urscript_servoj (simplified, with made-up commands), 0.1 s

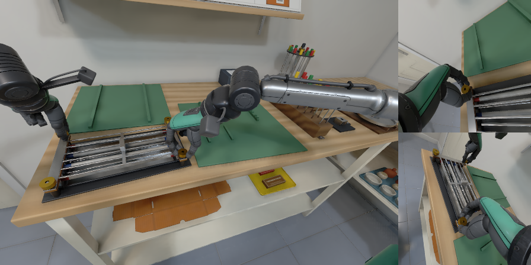R joints 128 67 -109 127 87 -51 20, 483 -136 874, -1 0 -100, 74 68 -1, 16, tips 14 31 124, 24 62 125, 7 61 125, -9 40 58, -21 39 53. L joints 126 37 -112 97 68 -71 81, 636 143 872, 0 1 -100, -96 -28 0, 16, tips 16 -30 124, 23 -60 125, 7 -62 125, -10 -41 58, -21 -40 52. Torso joints 139. Base. Head -22 25. Camera 204 -36 1184, 69 -35 -63, -37 -92 10
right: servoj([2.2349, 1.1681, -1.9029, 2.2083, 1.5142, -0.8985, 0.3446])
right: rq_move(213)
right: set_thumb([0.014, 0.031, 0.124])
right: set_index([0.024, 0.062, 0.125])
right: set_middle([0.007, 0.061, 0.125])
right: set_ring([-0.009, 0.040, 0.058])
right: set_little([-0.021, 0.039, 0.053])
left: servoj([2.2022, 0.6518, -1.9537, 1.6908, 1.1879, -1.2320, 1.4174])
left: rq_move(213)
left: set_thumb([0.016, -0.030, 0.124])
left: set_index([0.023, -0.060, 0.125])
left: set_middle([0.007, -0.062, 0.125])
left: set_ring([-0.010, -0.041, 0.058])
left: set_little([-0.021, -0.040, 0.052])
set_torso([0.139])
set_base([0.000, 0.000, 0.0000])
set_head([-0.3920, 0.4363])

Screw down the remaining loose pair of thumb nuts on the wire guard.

right: servoj([2.2426, 1.1085, -1.9038, 2.3018, 1.1967, -1.0743, 0.9860])
right: rq_move(251)
right: set_thumb([0.018, 0.052, 0.117])
right: set_index([0.023, 0.052, 0.122])
right: set_middle([0.006, 0.052, 0.121])
right: set_ring([-0.010, 0.040, 0.057])
right: set_little([-0.021, 0.040, 0.051])
left: servoj([2.2064, 0.7549, -1.9654, 1.7080, 1.2933, -0.9734, 0.9587])
left: rq_move(252)
left: set_thumb([0.016, -0.046, 0.119])
left: set_index([0.022, -0.053, 0.123])
left: set_middle([0.006, -0.054, 0.122])
left: set_ring([-0.011, -0.042, 0.057])
left: set_little([-0.021, -0.041, 0.051])
set_base([0.000, 0.000, -0.0006])
set_head([-0.3895, 0.4347])
